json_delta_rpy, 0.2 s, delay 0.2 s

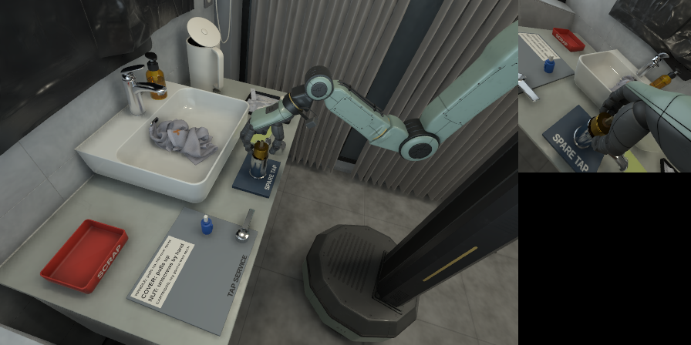R 570 234 132, 0 0 -100, 89 46 0, 50, tips 19 22 149, 31 91 150, 9 91 150, -14 49 79. Base. Camera 316 792 684, 28 -62 -74, -86 -50 10

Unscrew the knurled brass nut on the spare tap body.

{"arm": {"position": {"x": 0.1, "y": 0.2, "z": 0.5}, "rotation": {"roll": 0.1, "pitch": -0.2, "yaw": -11.7}}}
